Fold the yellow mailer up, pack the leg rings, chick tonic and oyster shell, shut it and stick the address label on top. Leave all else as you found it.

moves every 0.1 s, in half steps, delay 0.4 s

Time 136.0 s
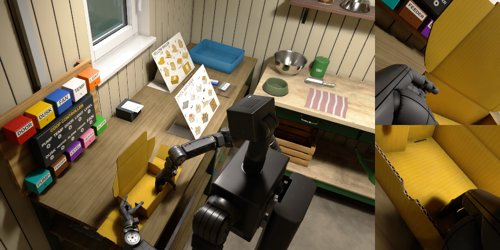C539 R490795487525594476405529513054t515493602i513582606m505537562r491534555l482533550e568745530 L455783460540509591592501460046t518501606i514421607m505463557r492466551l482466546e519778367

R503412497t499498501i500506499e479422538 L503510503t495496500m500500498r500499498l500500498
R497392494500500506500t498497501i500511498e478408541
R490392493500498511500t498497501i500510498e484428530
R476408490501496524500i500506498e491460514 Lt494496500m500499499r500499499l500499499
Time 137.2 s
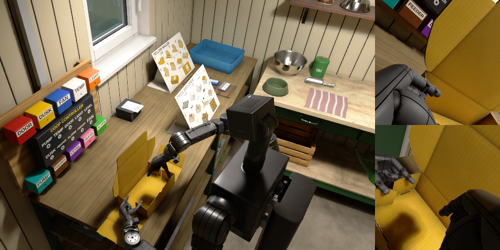C539 R480766484500598479401503510059t513490603i513586605m505537562r491534555l482533550e564730536 L455784460540509591592501460039t520496605i515427608m505462553r492463547l482465543e519778368

R438468502503498534500
R432482519
R430490529501500507500
R428498538500500497500e456474493
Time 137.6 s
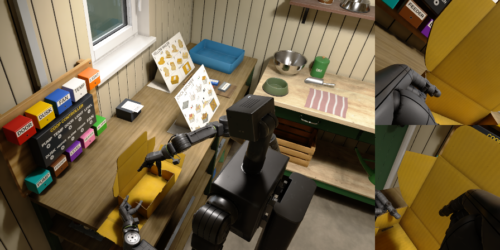C539 R470758481474595481404475506059t513490603i513586605m505537562r491534555l482533550e563733535 L455784460540509591592501460039t520495605i515427608m505462553r492463547l482465543e519778368

R429504539499500493500
R430512541499500490500i500505498
R433520538500500489500i500506498
R436528535500502489500i499507498
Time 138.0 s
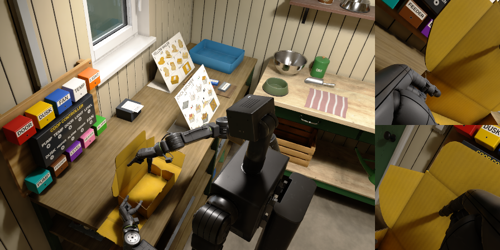C539 R458755484464591481407465505059t513490603i513585605m505537562r491534555l482533550e559734533 L455784460540509591592501460039t520495605i515427608m505462553r492463547l482465543e519778368

R443530531501502490500i499507497
R480514514500502497500i498507497
R531486492500500506500
R581466482501500510500i498506497
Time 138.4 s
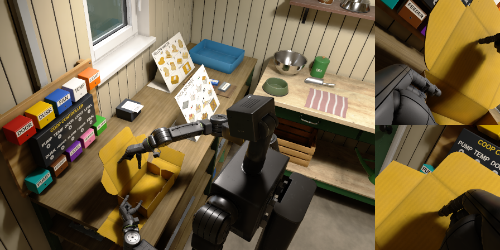C539 R447757491470593480405470505059t513490603i514586605m505537562r491534555l482533550e551729531 L455784461540509591592501460038t519494605i516426608m505462553r492463547l482465543e519778368

R612462488501500510500e592502547
R612470499500502508500e594498545
R596478504500500506500
R565488503i500501500
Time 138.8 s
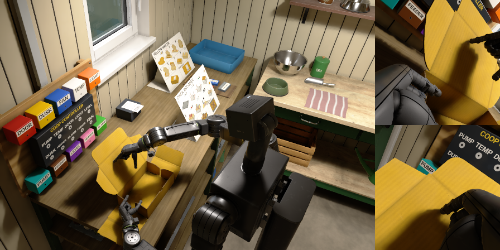C539 R445758492471594481404471505061t513490603i513590603m505537562r491534555l482533550e548729529 L455784460540509591591501460037t519494605i516427608m505462553r492463547l482465543e519778368

R534494500i501500500
Ri501499501
R503500497500500500500
hold
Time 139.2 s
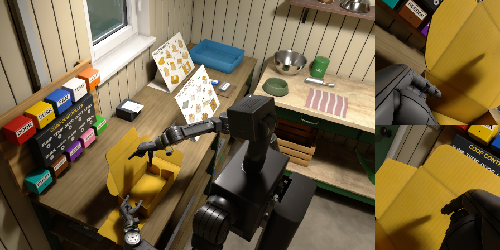C539 R462753492466592481406466506061t513490603i512590603m505537562r491534555l482533550e562729536 L455784461540509591592501460036t520493606i515428608m505462553r492463547l482465543e519778368

hold
hold
hold
Rt500502500i503503499m500496500r501496501l502497501
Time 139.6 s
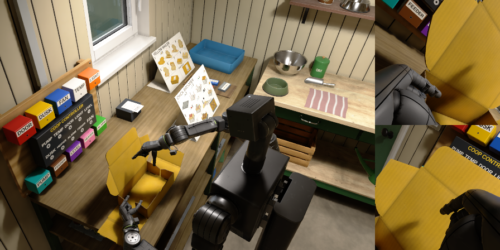C539 R465753492466592481406466505060t513490603i513588604m505537562r491534555l482533550e566729538 L455784461540509591592501460036t520493606i515428608m505462553r492463547l482465543e519778368

Rt500514501i506508497m500498504r500499505l501500505
Rt499523502m500503509r500502508l500501507
Rt499535501i503508497m500504509r499502509l498501508
Rt499528500i501508497m499504509r499503509l498502507
Rt501525498i501508496m499506509r499504509l499503507
Rm500506509r499505509l499504507
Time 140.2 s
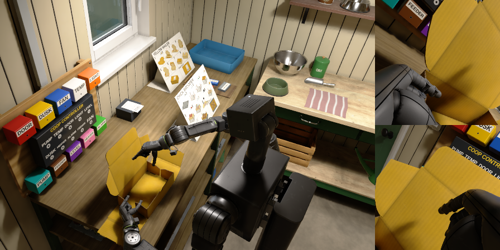C539 R465753492466592481406466505052t513498604i517590604m505534565r492532558l483532553e566729538 L455784460540509591592501460036t520493606i515428608m505462553r492463547l482465543e519778368

Rm500507508r500506508l500505507
Ri500503498m500508508r500507508l500506507
Rm500509508r500508508l500506506
Rm500510507r500508507l499507506
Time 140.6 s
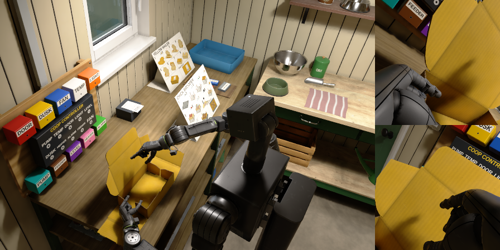C539 R465753492466592481406466505026t512531605i519597601m504541577r491536570l481535563e566729538 L455784460540509591592501460036t520493606i515428608m505462553r492463547l482465543e519778368

Rm500511506r500509507l500508506
Rm500511506r500510506l500508505
Rm500512505r500511506l500509504
R506500509500496500500m500513504r499511505l499509504
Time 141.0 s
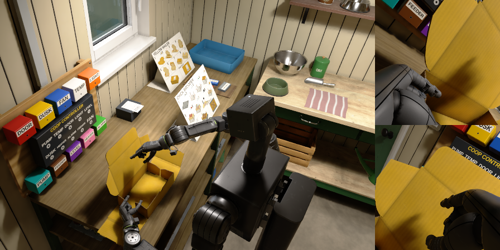C539 R465753492466592481406466505026t513536604i519598600m504551587r490545581l480541571e566729538 L455784460540509591592501460036t520493606i515428608m505462553r492463547l482465543e519778368

R518502524503492500500m499513503r499512504l499510503
R538506550506482500500m499512502r499512503l499507503
R557510575509472497500m500509502r500510503l499506502
R570510594511466497500m500507502r500507502l500504502
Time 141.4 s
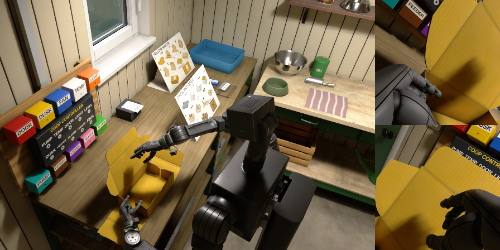C539 R465753492466592481406466505032t513537604i519598600m504565595r490557589l480552578e566729538 L455784460540509591592501460036t520493606i515428608m505462553r492463547l482465543e519778368

R576510605511464497500m500505502r500505502l500504502
R576510608511462497500m500505502r500505502l500503502
R576508608510462499500m500505502r500504502l500503502
R577508607510462499500m500505502r500504502l500503502
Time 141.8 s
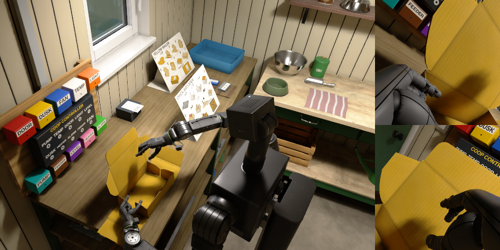C539 R472754500469593481406467493040t513536604i519598600m504579598r489571593l479561581e574725541 L455784460540509591592501460036t520493606i515428608m505462553r492463547l482465543e519778368

R578508605511460500500m500505501r500504502l500503502
R578510605513460499500m500505501r500504502l499504501
R577510604513460499500m500505501r500504502l499504501
R577514601511462497500m500505501r500505501l499504501
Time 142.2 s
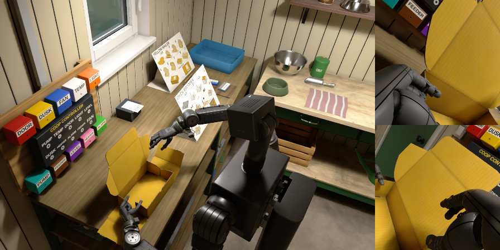C539 R485756519474595481409469471043t513536604i519598600m504586601r489577596l479565584e588717544 L455784461540509591592501460036t520493606i515428608m505462553r492463547l482465543e519778368

R574518598511462497500m500505501r500505501l500504501
R562538580509468497500m500505500r500505501l500504501e494504500
R542568554507478496500m500505500r500505501l500504501
R522598528504488496500m500505500r500505500l499504500
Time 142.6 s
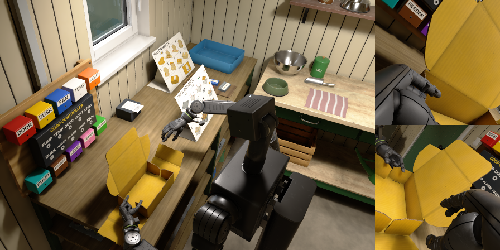C539 R498758537478596482418472449046t513536604i519598600m504592602r489582598l478570586e596717543 L456784461540509591592501460036t520493606i515428608m505462553r492463547l482465543e519778368

R510618510503494497500m500505500r499505500l499504500
R497606491m500504500r499506499l499505500
R486568472r499505499
R475522455500498503500r500505499l499504499
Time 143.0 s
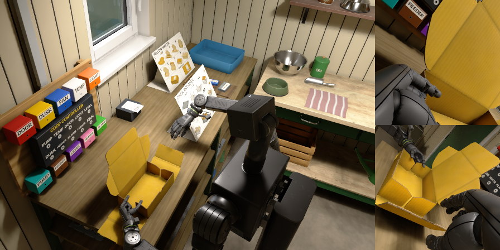C539 R508766550482597483428475435050t513536604i519599600m504599603r489589600l478576587e597718543 L456784461540509591592501460036t520493606i515428608m505462553r492463547l482465543e519778368

R466486443497494506500r500504500l499505499
R462468436493488507500r500504500e483496503
R457462433493484507500r500504499l500504499
R454468430493482507500m500501499l499504498
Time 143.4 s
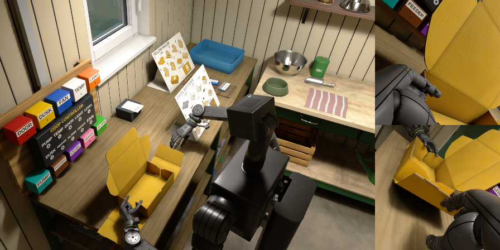C539 R507782549483597483429476434052t513536604i519599600m503604603r488595599l476581587e593725542 L456784461540509591592501460036t520493606i515428608m505462553r492463547l482465543e519778368

R451476428493482507500l499505498
R451490428491480506500i500506497l499504498
R448504427493478504500i500503499m500502499l499504498
R450520432491476506500m500502500l499503498
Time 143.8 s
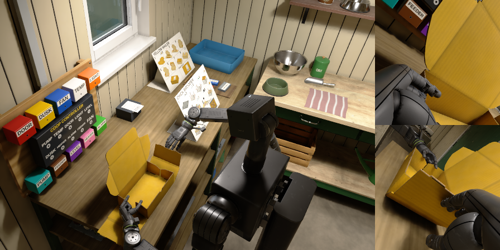C539 R501777538480596479435471430052t513537604i519599600m503603603r488601598l475587586e591725542 L456784461540509591592501460036t520493606i515428608m505462553r492463547l482465543e519778368

R451534436491476506500
R459546445490478507500m500500501e437534475
R466556454491482506500i500501500m500496502
R475558463497488503500m501493503
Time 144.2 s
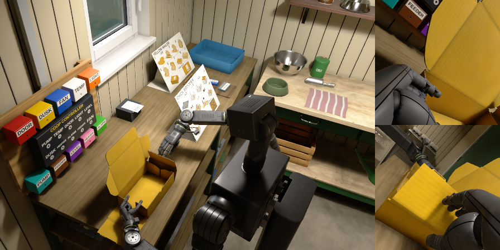C539 R493776526480594473444466424054t513537604i519602598m503604602r488602597l474591584e583728541 L456784461540509591592501460036t520493606i515428608m505462553r492463547l482465543e519778368

R479560467507492496500m501492503
R483554472517496492500m502493502
R489544477521498490500
R493530487517500492500m501496501
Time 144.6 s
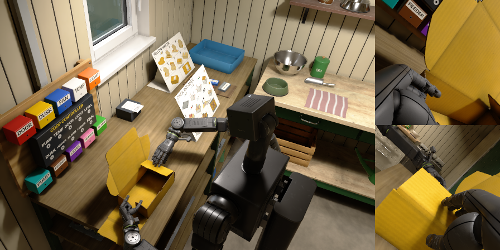C539 R486783517480591464456459420054t513537604i519601599m503605602r488602597l473594581e572734537 L456784461540509591592501460036t520493606i515428608m505462553r492463547l482465543e519778368

R497516494m499500500
Rm498503500
Rt500500499m497505499
Rm497504499
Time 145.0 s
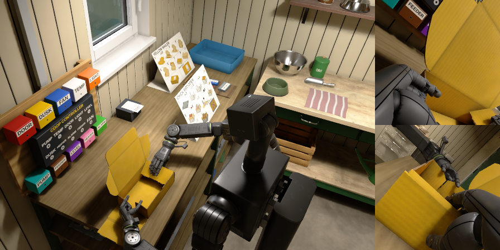C539 R483792513485594471457467416052t513536604i519601599m505601603r488602597l473594581e567737534 L455784460540509591592501460036t520493606i515427608m505462553r492463547l482465543e519778368

Ri500499501
Rt501501499i500497502m500499500
Ri501496503m502497501r500499501
Rt501501500i500492504m502493502r500493503
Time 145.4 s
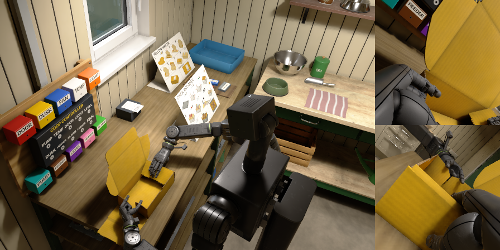C539 R483793513486595473456470415055t513536603i519602598m503606602r488602597l473594581e566737534 L455784461540509591592501460036t520493606i515427608m505462553r492463547l482465543e519778368

Rt500501501i499490505m501486505r501487505
Rt500502501m500484505r500484506
Rt500503500i499493503m500484504r499484505
Rt500504499i499495502m499483503r496483503
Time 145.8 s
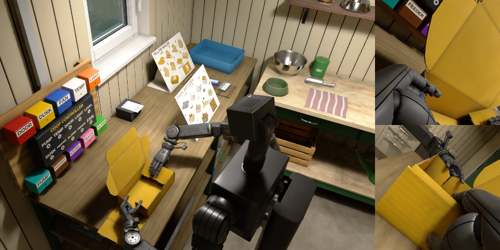C539 R483793513486595473456470415055t514536603i519601599m502605602r488602598l473594581e566737534 L455784461540509591592501460036t520493606i515427608m505462553r492463547l482465543e519778368

Rm498483501r494483502
Rt500504498m498483500r495483501
Rt500504497m499483499r497483500
Rt500502497m500484498r501484499l501500500
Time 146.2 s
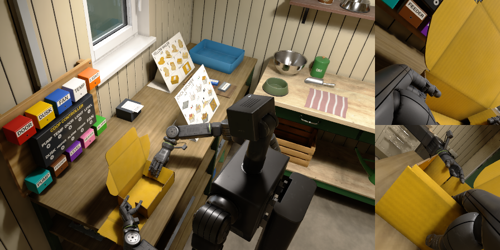C539 R483793513486595474456470415041t513536604i518591603m503589607r488587603l473594581e566737534 L455784460540509591592501460036t520493606i515427608m505462553r492463547l482465543e519778368

Rt500501498m501484497r504485498
Rt500502497m503485496r506485497
hold
hold
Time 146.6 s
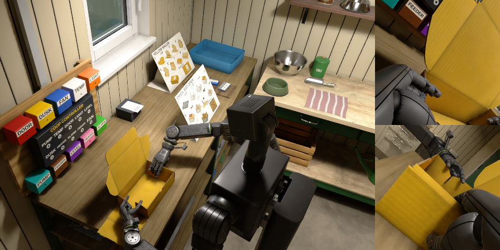C539 R483793513486595474456470415030t513537603i518589604m501569608r483569605l472594581e566737534 L455784461540509591592501460036t520494606i515427608m505462553r492463547l482465543e519778368

Rt500506501m501485495r503490499
Rt499507501r503490500
R501502501504502499500t498508500
R500508500507500496500t497509498m500487495
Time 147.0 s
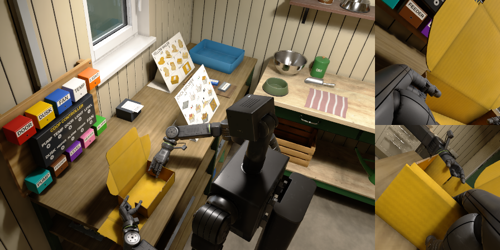C539 R483793512486595474456470415029t514534602i518589604m503562606r487561604l473594581e566737534 L455784460540509591592501460036t520493606i515427608m505462553r492463547l482465543e519778368

R499516499513500493500t496509497
R499524496518500490500
R499532496523502489500
R497534494524502487500
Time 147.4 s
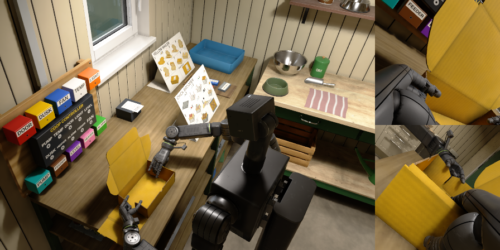C539 R483793512487596475456471415028t515534605i518589604m504560606r489560606l474594581e566737534 L455784460540509591592501460036t520493606i515427608m505462553r492463547l482465543e519778368

R497524494518502490500
R497508494510500493500
R497502494t503508497
Rt505508498r501494499
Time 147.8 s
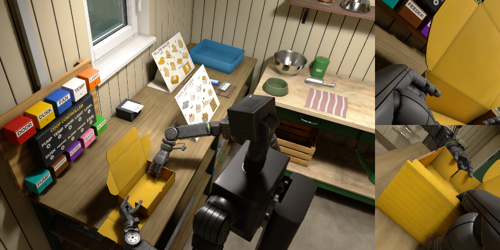C539 R483795512491598485455482413027t512534604i518589604m503558604r489558605l474594581e565735534 L456784460540509591591501460036t520493606i515427608m505462553r492463547l482465543e519778368

R499504496t506509497r501494499
Rm500494498r501494499
Rt504511497
Rr501494499
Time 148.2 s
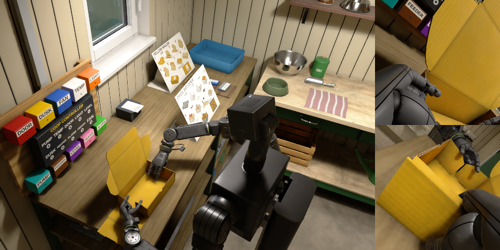C539 R483796512495599490454489412027t512533605i518589604m503554604r490555605l474594581e563734534 L456784461540509591591501460036t520493606i515427608m505462553r492463547l482465543e519778368

Rt504510497i500496501m500489497r499491496
Ri500486503
Rt503510497i501484504
Rt503512496i502484502m501492497
Ri502484501r500494498
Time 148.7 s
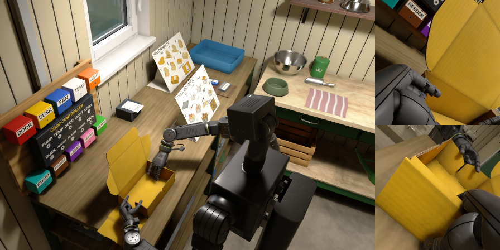C539 R482796512495599491454489412027t513532605i518589604m503554604r491553605l474594581e563734534 L455784461540509591592501460036t520493606i515427608m505462553r492463547l482465543e519778368

Rt503512496i500484500
Ri499484498
Rt502512496i498484497
Ri498484496r501494498
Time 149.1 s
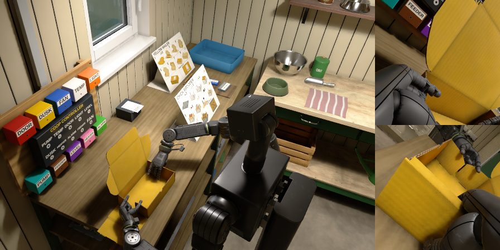C539 R482796512495599491454489412018t512531605i519571608m503551604r489551604l474594581e563734534 L455784461540509591592501460036t520493606i515427608m505462553r492463547l482465543e519778368

hold
Rt503512496i499485494
hold
hold
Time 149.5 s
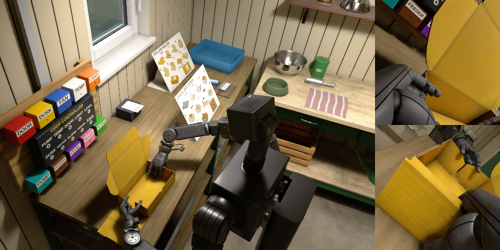C539 R482796512495599491454489412008t512531605i518552606m504551604r488551604l474594581e563734534 L455784461540509591592501460036t520493606i515427608m505462553r492463547l482465543e519778368

Rt504514496i500488495m500495498r500495498
Rt503508498i500493498m500497499r500494497 Lt493501500i498497499r500501500l500500501
Lt493506500i498493498m500501503r500501501l500500502
Lt493512499i498489497m500501507r500501504l501502505
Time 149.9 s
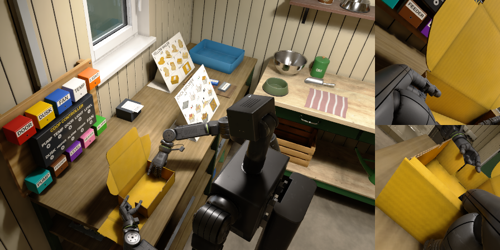C539 R482796511495599491454489412007t512530605i518549605m504549603r488549603l474594581e563734534 L455784460540509591592501460036t520493606i515427608m505462553r492463547l482465543e519778368

Rt502508498r501496499 Lt493512499i498488497m500501508r500502507l501502506
Lt492512498i498487497m500500507
Rt501507498i499496498 Lt490511497i497486496m500499505l500501503
L501508501t489510497i497487496m500499504r500500502
R503504503499500501500 L503506506t488509496i497489496l500500501
Re503498503 L506502511t486508496i496491496
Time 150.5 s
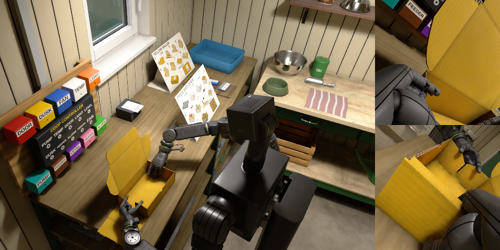C539 R482796511495599491454489412007t513529605i518549606m503549604r487549603l474594581e563734534 L455784461540509591592501460043t520500606i515424608m505464559r492465551l482467547e519778368

R503504503497502500500 L510494516t486508496
L510478516t485507496i495494497
L511458514t486506497i495495498m500500499
L508448511t489504497i497498499
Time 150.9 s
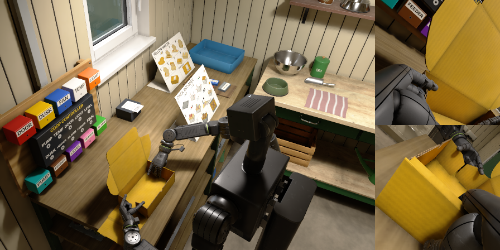C539 R482796511495599490454489412008t512530605i518550606m503550604r488549604l474594581e563734534 L456784461540509591592501460054t519505605i516415605m505463563r492466555l482468550e519778368

R503504500m500497499r501497499 L507450507t499499500i501504501
Rt502507498 L504464504t507495503i502506503m500500499
Lt507495503
Rr500497499 Lt505496502i501502501
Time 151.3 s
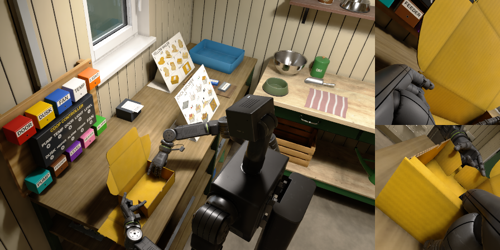C539 R482796512495599489454488412008t512530605i518550605m503550604r488549604l474594581e563734535 L457781463540509591592500460063t507511602i511409603m505463564r492466555l482467550e519778368

Lt504498501
hold
hold
Lt505497501i501498499m500501501
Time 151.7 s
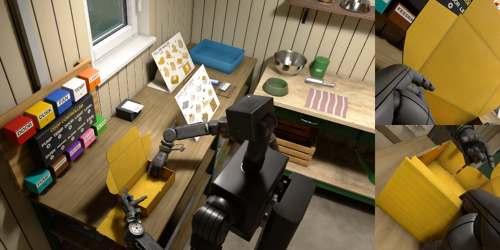C539 R482796512495599489454488412008t512529605i518550605m503550604r488549603l474594581e563734535 L457774464540509591592500460058t509509603i512414604m505463563r492466555l482467550e517777366

Lt527482501i502492497m499499514r500501504l500500501
Lt546457491i505479490m498478537r498493529l500500512
Lt545436474i508469480m498434537r495457545l493481534
Lt516427461i508477483m499416513r492420527l485446531
Lt489443466i505487488m500429486r494420498l484435511
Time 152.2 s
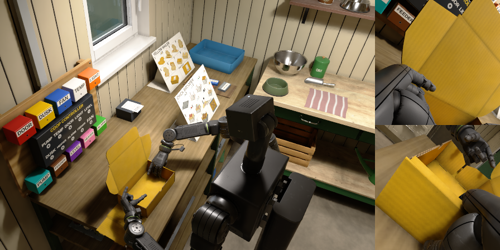C539 R482796512495599489454488412008t512529605i518550605m503549604r488549603l474594581e563734535 L457774465540509591591500460056t513507604i512414605m505463563r492466555l482467550e517777366

Lr499450481l489448488
Ri500496499 Lt490490495i499502502m501490490l494479489
Rt500507498 Lt496503503i495517514m500517511r501502502l498494495
Lt495516509i492544523m500561516r502542518l501512507
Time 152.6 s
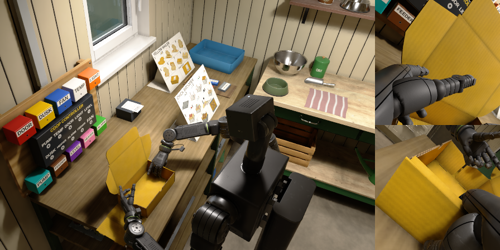C539 R482796512495599489454488412008t512529605i518550605m503549604r488549603l474594581e563734535 L457774465540509591591500460037t567446582i520386588m503407606r487429602l477450584e517777366

Rt499507498 Lt486528509i494567518m501584488r505577502l508547508
Rr500498499 Lt477537502i498561506m502569463r506576469l514564484
Rt499507498 Lt476533495i500538498m502532461r504545455l512550467
Lt483521495i501515497l509521467
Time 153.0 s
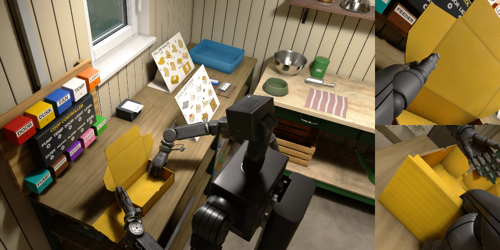C539 R482796512495599489454488412008t513529605i518550606m503549604r488548603l474594581e563734535 L457774465540509591591500460022t550416565i520386589m504376591r485380584l466401576e517777366

Lt492510497m500501493
Lt494504498i500501500r500500497
L506498503499502504500t497502498
L511496509494504508500r500500499
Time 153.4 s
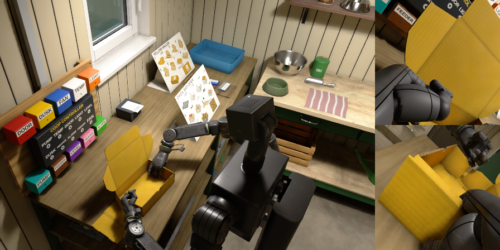C539 R482796512495599489453488412008t513529605i518550606m503549604r487547603l474594581e563734535 L457774465540509591591500460000t528451572i514457605m505463569r491465568l478465566e517777366

L518492519490508518500t499501499
L528488528483510528500
L535486536479512535500
L541484538477514539500
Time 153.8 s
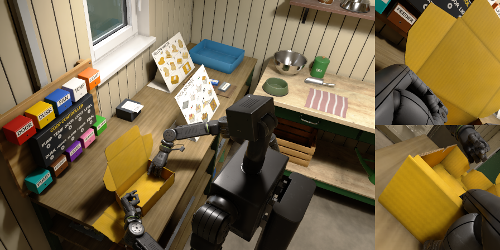C539 R482796512495599489453488412008t513529605i518550606m503549604r487547603l474594581e563734535 L458774465540509591591501459000t519462569i514459605m505464562r492466556l481468551e517777366

L541484538477514539500
L541484541476514541500
L541486541477514539500
L542486540476514541500
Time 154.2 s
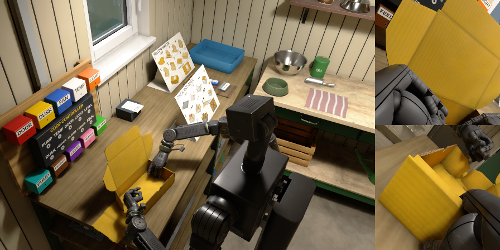C539 R482796512495599489453488412008t513529605i518550606m503549603r487547603l474594581e563734535 L462773469543522588588510454000t518463568i514460605m505464562r492466556l481468551e515777367

L542488537477514539500
L542488537476514541500
L541490536477514539500
L542490537477514539500
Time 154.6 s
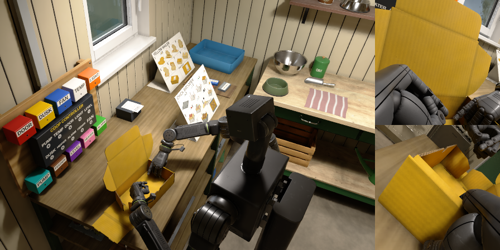C539 R482796512495599489453488412008t513529605i518550606m503549603r487547603l474594581e563734535 L468771476542544579581523445000t518463568i514460605m505464562r492466556l481468551e511777370

L541492536476514538500
L544494536474514539500e469492537
L542496534476514541500e460488534
L542498534476514541500
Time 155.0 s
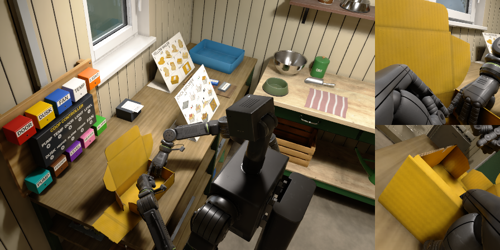C539 R482796512495599489453488412008t513529605i518550606m503549603r487547603l474594581e563734535 L475770482535564569569532435000t518463568i514460605m505464562r492466556l481468551e509777375

L542498534477516539500e462486541
L544496533477516539500e456480544
L544496533477514539500e446474545
L544498533477514539500e439468549
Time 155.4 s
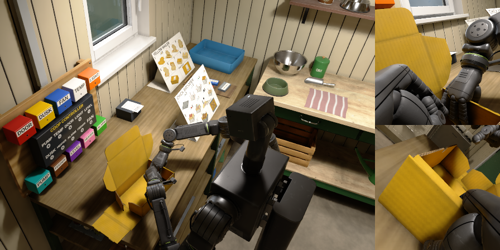C539 R482796512495599489454488412008t513529605i518550606m503549603r487547603l474594581e563734535 L482770488523580556556536425000t518463568i514460605m505464562r492466556l481468551e505776381

L541504536479512535500e439464552
L535514541481512530500e457468553
L527528538487508521500e480480542
L517542528
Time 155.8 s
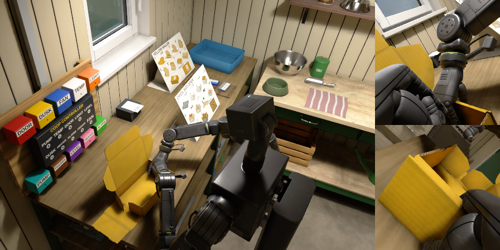C539 R482796512495599489453488412007t513529605i518550606m503549603r487547603l474594581e563734535 L489770493507590543540537416000t518463568i514460605m505464562r492466556l481468551e498773388

L508546514
L501542504
L501536499
L501530496
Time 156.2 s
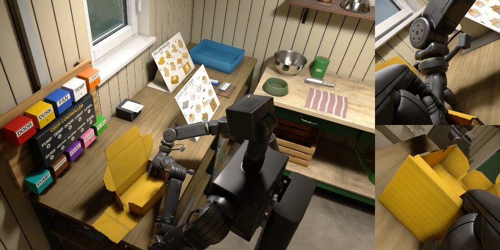C539 R482796512495599489453488412007t513529605i518550606m503549603r487547603l474594581e563734535 L494772500492594532528533410000t518463568i514460605m505464562r492466556l481468551e490768397

L500534494
Rt501506498 L499538496
Rt502506498r500498499 L497538497
Rt503506498m500498499
